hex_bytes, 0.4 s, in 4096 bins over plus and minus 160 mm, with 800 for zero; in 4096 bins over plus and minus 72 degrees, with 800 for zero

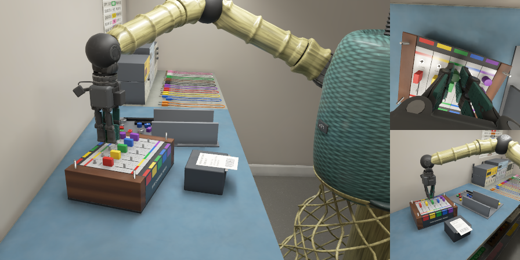R -224 371 845, 0 100 0, 23 0 97, 15. Base. Camera 511, 2 38 93, 100 -4 0

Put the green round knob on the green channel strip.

7F98138E2800800800FEF800800800
